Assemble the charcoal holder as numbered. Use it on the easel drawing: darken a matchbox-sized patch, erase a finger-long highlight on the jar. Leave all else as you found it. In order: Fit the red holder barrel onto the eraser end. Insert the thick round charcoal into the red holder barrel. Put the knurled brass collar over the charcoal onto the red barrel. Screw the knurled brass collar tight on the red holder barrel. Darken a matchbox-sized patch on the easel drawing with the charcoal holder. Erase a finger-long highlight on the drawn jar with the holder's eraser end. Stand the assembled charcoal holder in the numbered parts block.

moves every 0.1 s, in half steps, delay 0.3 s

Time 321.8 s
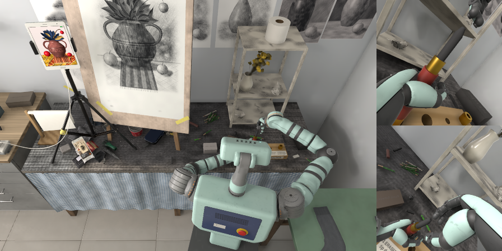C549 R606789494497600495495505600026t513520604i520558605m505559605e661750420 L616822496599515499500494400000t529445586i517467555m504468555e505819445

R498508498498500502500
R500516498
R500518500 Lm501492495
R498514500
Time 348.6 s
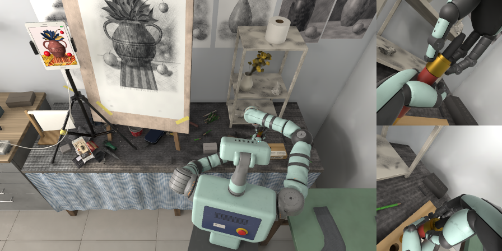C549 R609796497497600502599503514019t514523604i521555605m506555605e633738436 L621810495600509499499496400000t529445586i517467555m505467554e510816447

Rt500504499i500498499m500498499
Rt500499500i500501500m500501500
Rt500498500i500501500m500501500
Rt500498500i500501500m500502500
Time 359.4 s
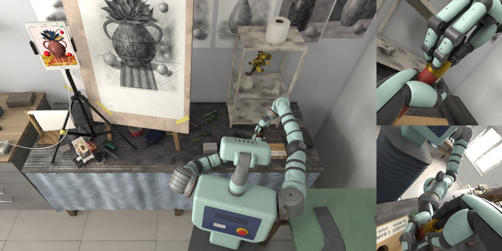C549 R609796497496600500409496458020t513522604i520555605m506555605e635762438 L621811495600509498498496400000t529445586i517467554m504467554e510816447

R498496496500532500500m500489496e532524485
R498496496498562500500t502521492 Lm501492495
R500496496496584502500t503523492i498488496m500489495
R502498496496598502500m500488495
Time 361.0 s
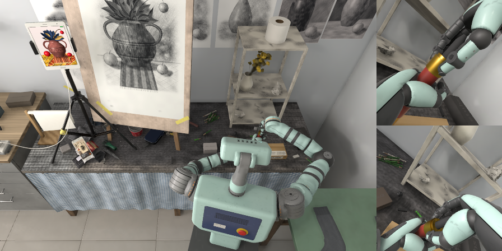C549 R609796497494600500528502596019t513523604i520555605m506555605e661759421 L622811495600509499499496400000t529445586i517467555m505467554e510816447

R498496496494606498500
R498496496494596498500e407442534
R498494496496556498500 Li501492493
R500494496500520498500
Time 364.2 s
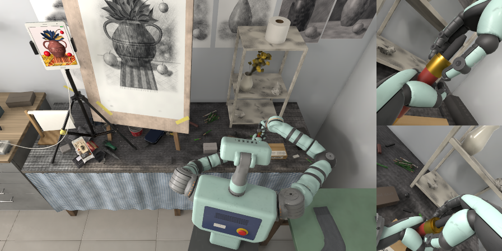C549 R610796497496600500480500598029t513518605i520560606m505560606e664761418 L622811495600509498498496400000t529445586i517467555m504467554e510816447

R498496498504400500500
R496498498504398500500 Lm500492495
R496498498506398500500
R494496498506400500500
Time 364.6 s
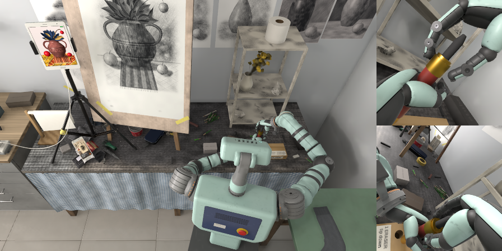C549 R610796497495600499419496558029t513518605i520560606m505560606e661767420 L622811495600509498499496400000t529445586i518467555m505467554e510816447

R494494498506400498500 Li501492493
R496496496506426498500
R496496496502466498500
hold
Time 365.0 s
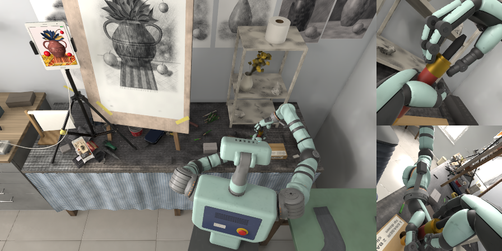C549 R609796497494600500401494485029t513518605i520560606m505560606e645766433 L622811495600509498499496400000t529445586i517467555m505467554e510816447

hold
hold
hold
Rt500504500i500496500m500496500
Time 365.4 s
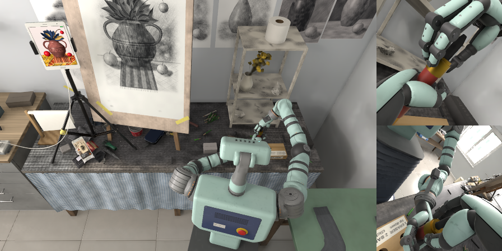C549 R609796497495600500405495470029t513518605i520560606m505560606e640764436 L621811495600509498498496400000t529445586i517467555m505467554e510816447

Rt500506500i500494500m500494500
Ri500494500m500494500
Rt499500500i500494500m500499500 Li501492493
Rt500506498i500497499m500496498
Rt501516495i499493497m500492496
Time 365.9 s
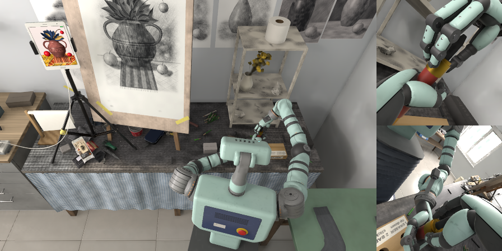C549 R609796497495600500405495471022t513521605i520556606m505556606e640764436 L621811495600509498499496400000t529445586i517467555m505467554e510816447

Rt502525491i498490496m500488495
Rt502525491i498489496
R498496496500506500500m499488495
R498496496500528500500i498488496
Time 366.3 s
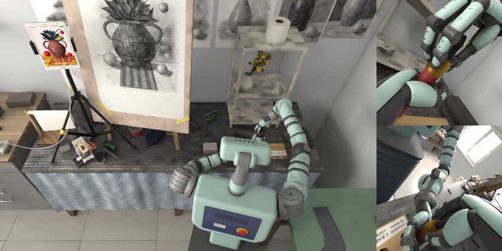C549 R609796497495600500405495471020t513522604i520554605m505555605e640764436 L622811495600509498498496400000t529445586i517467555m505467554e510816447

R500496496498554500500
R500496496496576500500
R500496496496588500500e565528451
R500496496496592502500
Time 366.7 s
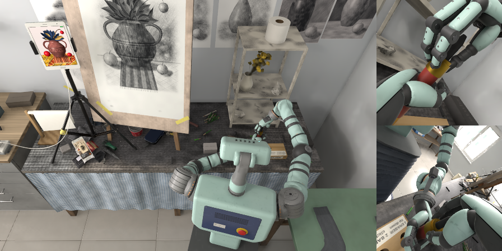C549 R609796497495600500401495485019t513523604i520554605m504555605e647766432 L621811496600509498498496400000t529445586i517467555m505467554e510816447

R498496496496594502500
R498496498496594502500 Lm500492495
R498496498496584502500
R498496496498550502500
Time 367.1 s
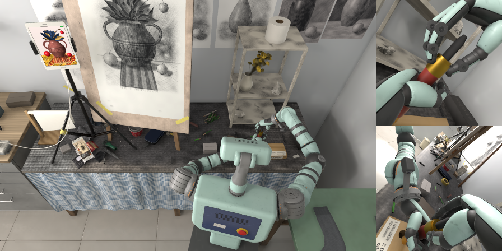C549 R610796497495600499413496549019t512523604i520554605m504555605e661769421 L622811495600510498498496400000t529445586i517467555m505467554e510816447

R498496498500516500500
hold
hold
hold
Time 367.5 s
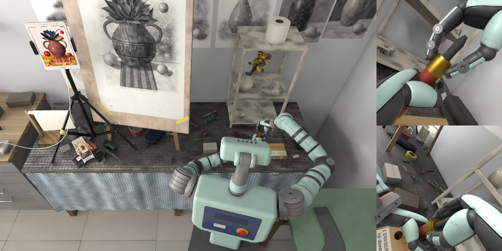C549 R609796497494600500445496584019t512523604i520554605m504555605e664766417 L622810495600510498499496400000t529445586i517467555m504467554e510816447

R498496496500502500500
R498496496500514500500t505530487i498484494m500484493
R498496498498528498500t506532485m500483492
R498496498498540498500i497483494 Lm501492495
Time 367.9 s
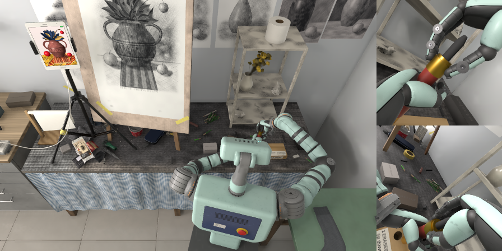C549 R609796497494600500445497584019t512523604i520554605m504555605e665766417 L622811495600510498499496400000t529445586i517467555m504467554e510816447

R498496496498548500500
R498496496496550500500
R498496498496550500500
R498496498498550500500
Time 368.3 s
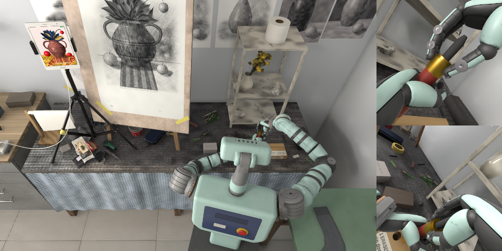C549 R609796497494600501466497594018t512524604i520554605m505555605e665763417 L622811495600510498498496400000t529445586i517467555m505467554e510816447

R500498496498550500500
R500496496496550500500
R498496498496548500500t511532485m499481491 Li502492493
R498496498498532498500
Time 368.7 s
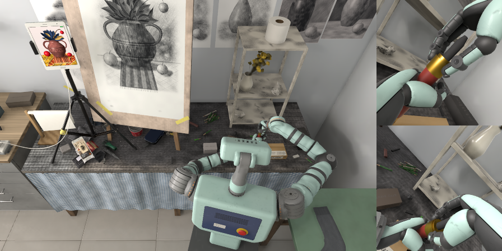C549 R609796497494600501502499600018t509524604i520553605m505556605e663759419 L622811495600510498498496400000t529445586i517467554m505467554e510816447

hold
Rt515532485 Lm500491497
hold
R502496496t513525491i498488496m501485494
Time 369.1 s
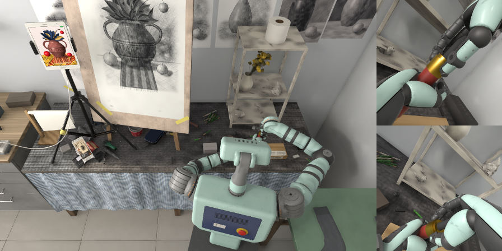C549 R609796497494600501528500596017t506525603i520552605m504556605e660756422 L622811495599510498498496400000t529445586i517467554m505467553e510816447

Rt505509498i499496499m501495498
Rt500499500i500501500m499500500
Rt500499500i499501500m499501500 Li501492494
Rt501498500i499502500m499501500
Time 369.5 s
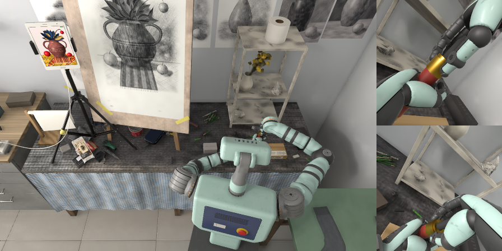C549 R609796497494600501528500596017t506524603i521552605m504556606e660756422 L622811495599510498498496400000t529445586i517467554m504467553e510815447

Rt501498500i499502500m500501500
Rt502494500i499505500m500504500
Rt504493500i499507499m501505499
Rt505495501i499507499m501503499
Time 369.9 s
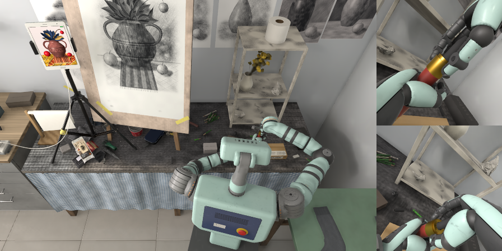C549 R609796497494600501529501596023t506522604i521557606m503559606e660756422 L622811495599510498499496400000t529445586i517467555m504466554e510816447

Rt504498501i500504500 Lm501492495
Ri500500501m501500500
Rt502500500i500499500
hold
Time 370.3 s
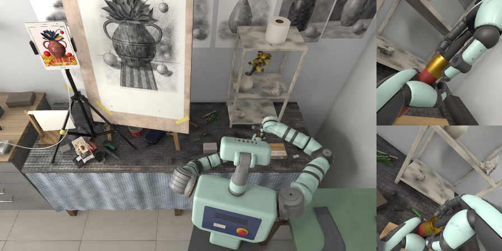C549 R610796497494600501529501596035t511516604i520564605m504563605e660756422 L621811496600509498499496400000t529445586i517466555m504466554e510816447

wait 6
Lm500493494
hold
Li502492493
hold
hold
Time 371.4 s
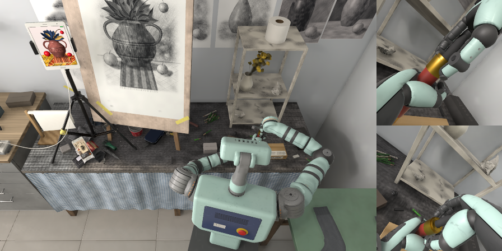C549 R609796497494600501529501596035t512516604i520563605m505563605e660756422 L621811495600509498498496400000t529445586i517466555m505466554e510816447

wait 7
Lm501492495
Li501492493
hold
hold
hold
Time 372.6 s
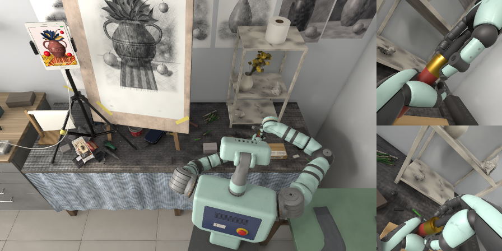C549 R609796497494600501529501596035t512516604i520563605m505563605e660756422 L621811495600509498499496400000t529445586i517467555m505467554e510816447

Lm500492496
hold
hold
Lm500492495
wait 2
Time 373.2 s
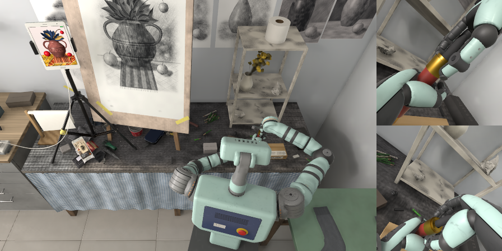C549 R609796497494600501529501596035t512516604i520563605m505563605e660756422 L621811495600509498499496400000t529445586i517466555m505466554e510816447

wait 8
R498494498
R498478498
R500456498
R500438496
R506430494500498500500
R532444485500486498500 Li501493492m501493494
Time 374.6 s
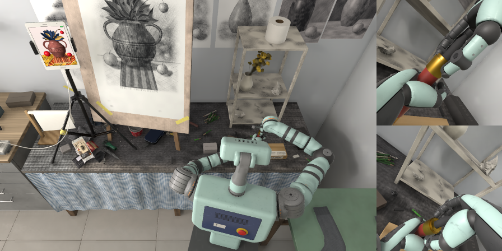C549 R610793497494600501529501596035t512516604i520563605m505563605e660753422 L622811495600509498499496400000t529445586i517466555m504466554e510816447

R561466475500474496500 L498494498
R579490470500468496500 L494478500502500502500
R587510468500466496500 L484456502506500504500
R583528466500468496500 L460434509514500510500e457460547
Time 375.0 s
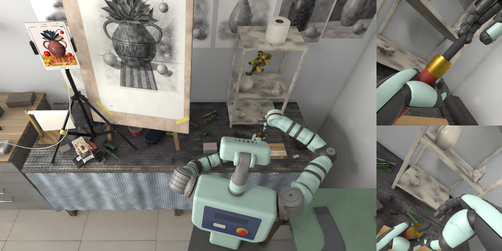C549 R613782495495600501525501597035t512516604i520563605m505563605e662749419 L621810495600509498498496400000t529445586i517467555m504467554e510816447

R577540468500474496500 L434418513522500518500i501492493e433442561
R573544472500476496500 L418406508525500525500e419426564
R567544473500478498500 L412398502527502529500m500492496e415408562
R553534477500484498500 L412394494527502533500e415392556
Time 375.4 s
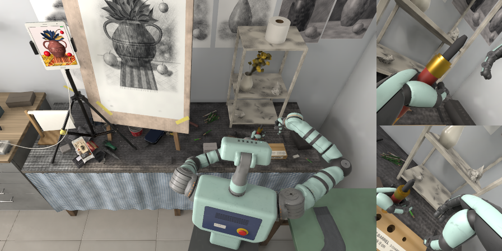C549 R634785488498600500498500600035t512516604i520563605m505563605e675754401 L615800497599515499499503400000t529445586i517467554m505467553e500808456

R534522485500488498500 L412392488527502535500e419380544
R516510490500494498500 L412392484527500537500e423374530
R502500496 L414394482525498537500e430370516
L412394480523496537500i502492493e436370503
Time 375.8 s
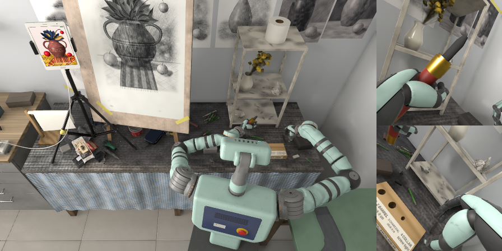C549 R646794483499600500485500599035t512516604i520563605m505563605e679758392 L599783498594534504496520402000t529445586i517467554m504467554e486793465

L412394478523492537500e438376489
L412396478523490537500e444386477
L410398478523488535500e445394465
L408404478523486533500
